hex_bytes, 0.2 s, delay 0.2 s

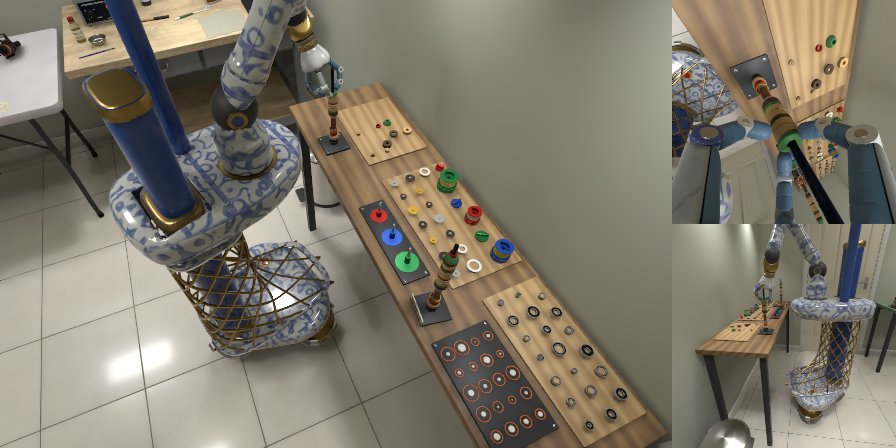R -27 771 1068, 39 90 -19, 82 -43 -38, 34, tips 0 -24 136, 21 13 137, -22 13 137. Base. Camera 1760, -1 81 59, 100 1 0

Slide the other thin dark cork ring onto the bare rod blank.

8017FA8028008008000098007BE7F383A8247F47C981D7F4800800800
